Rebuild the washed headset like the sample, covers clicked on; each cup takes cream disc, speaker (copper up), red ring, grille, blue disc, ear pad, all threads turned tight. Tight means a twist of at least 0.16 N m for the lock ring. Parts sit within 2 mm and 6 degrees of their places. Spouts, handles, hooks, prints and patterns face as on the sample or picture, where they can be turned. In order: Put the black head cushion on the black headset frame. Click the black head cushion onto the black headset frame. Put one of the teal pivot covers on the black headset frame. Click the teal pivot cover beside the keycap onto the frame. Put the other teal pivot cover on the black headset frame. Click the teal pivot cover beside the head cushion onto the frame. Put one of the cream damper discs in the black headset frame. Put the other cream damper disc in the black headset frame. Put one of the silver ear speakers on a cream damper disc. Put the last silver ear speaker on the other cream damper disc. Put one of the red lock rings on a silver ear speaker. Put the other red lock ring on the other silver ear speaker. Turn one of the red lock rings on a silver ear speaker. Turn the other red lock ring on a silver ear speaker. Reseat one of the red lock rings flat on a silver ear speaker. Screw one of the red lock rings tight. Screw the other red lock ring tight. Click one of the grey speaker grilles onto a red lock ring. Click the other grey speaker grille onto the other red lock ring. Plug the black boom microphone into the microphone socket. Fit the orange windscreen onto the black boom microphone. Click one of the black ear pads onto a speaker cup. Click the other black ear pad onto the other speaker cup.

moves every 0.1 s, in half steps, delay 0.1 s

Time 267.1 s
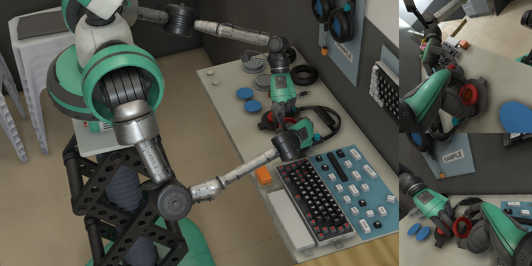C542 R540797583468559574592502538052t515513624i524580626m506580625r490541557l478541552e457776501 L534804605500600500498500600051t515488625i524421625m506422625r490457556l478458551e462748665

R511474496514518538500 L500500500t500501500m500499500
R510476503518522549500 Lt500501500i500498500m500498500
R508480506519524555500r500501499 L500498500t500502500i500498500m500498500
R507480508521524556500 L500496500t500505500i500494500m500493500r500501501l500501501
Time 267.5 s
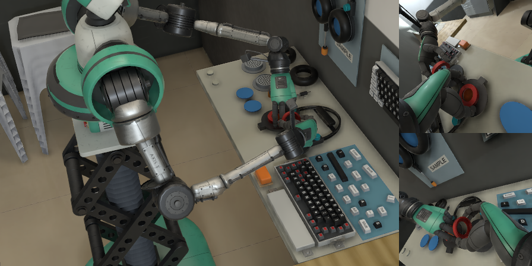C542 R542790583464538586592530525052t515513624i524580625m506580625r490542556l478542551e459776502 L534804605500600500498500600056t515490625i525419625m506420625r490457556l478458551e462748665

R506480505519526555500 L500480500t500505500i499494500m500492500r500501502
R505480506519526555500 L502462501498498503500t500503500m500495500r500501505l501502505
R504478508519524555500 L512448504480486513500m500498500r500501504l500501503
R504478508521524556500 L523444510462472524500r500501507l501501506
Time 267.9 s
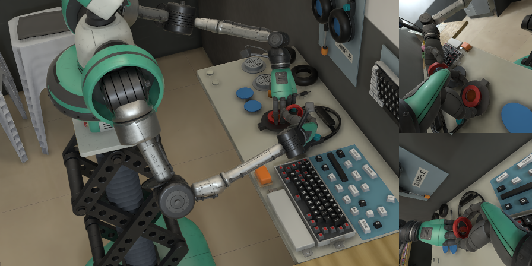C542 R544786585470515594580558516052t515513624i524580625m506580625r490543556l478542551e459777504 L534799605499600498497502600067t515494625i524413625m506413625r490459559l479460554e463747666

R505478506521526556500 L531446516450464533500t500499500
R504480508521526556500 L532448517446460535500r500501504l501501504
R503478510519524555500 L532450517445458536500
R501480508519522552500 L532452514443458535500r500500501l500500501
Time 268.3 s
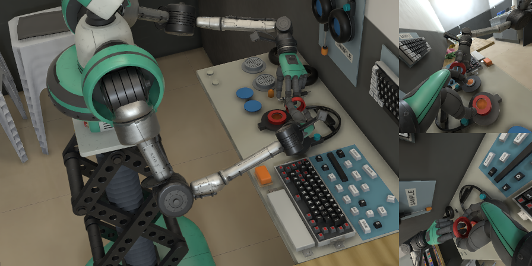C542 R545780587487492599554583514052t515513624i524580625m506580625r490543556l478542551e458778506 L540787607482590461467532589066t515494625i524413625m506413625r490460565l479461559e463747665

R501484506514516538500 L528456509443458535500
R500492503509510522500 L525462504443458535500e478530503
L516472492444458538500
R500498500 L510484477444458538500
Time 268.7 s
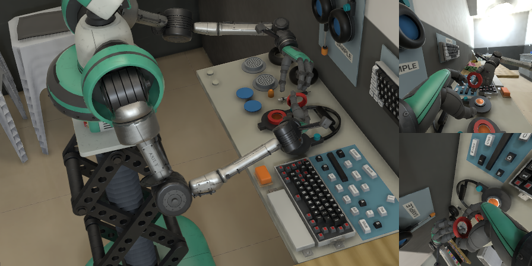C542 R546777588501482598535592516052t515513624i524580625m506580625r490543556l478542551e457779508 L546777607479560423434549556066t515494625i524413625m506413625r490460566l479461560e460752664

R500498500500500500500 L503494460443460535500
L498500453449462531500
L496502462463472522500
L496502479480484513500
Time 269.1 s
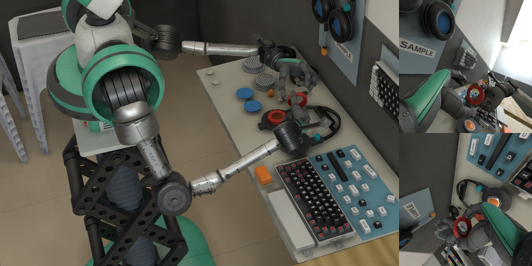C542 R546777588501482598535592516052t515513624i524580625m506580625r490543556l478542551e457779508 L547774599493523403412544516066t515494625i524413625m506413625r490460566l479461560e449765661

L499500492492494504500
hold
L498500499500500500500
hold
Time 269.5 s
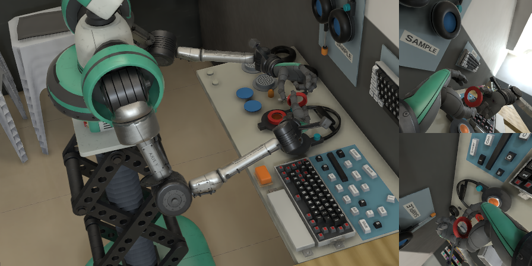C542 R546777588501482598535592516052t515513624i524580625m506580625r490543556l478542551e457779508 L547774598497517402410542510066t515494625i524413625m506413625r490460566l479461560e445769659

R498500499
hold
hold
hold
Rt502509499 L502500491503502500500
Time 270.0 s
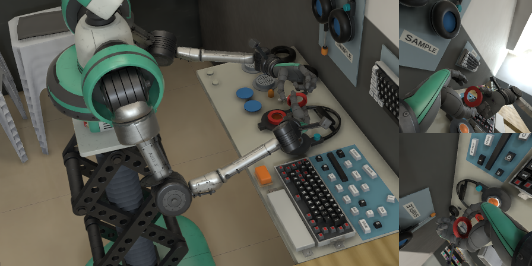C542 R546777588501482598535592516052t515513624i524580625m506580625r490543556l478542551e457779508 L547774597497517402409541510066t515494625i524413625m506413625r490460566l479461560e445769659

L500502483504502501500
L500502477504502501500
L500502477
L500502480
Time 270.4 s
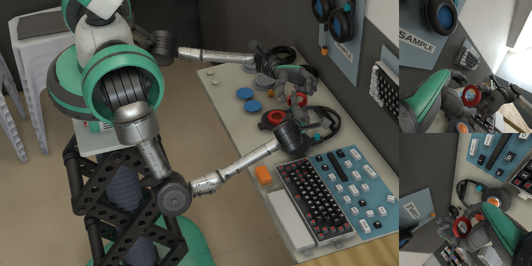C542 R546777588501482598535592516052t516513624i524580625m506580625r490543556l478542551e457779508 L547775594496520402410541512066t515494625i524413625m506413625r490460566l479461560e446769659

L499502484
L498502489
hold
Rt499509499
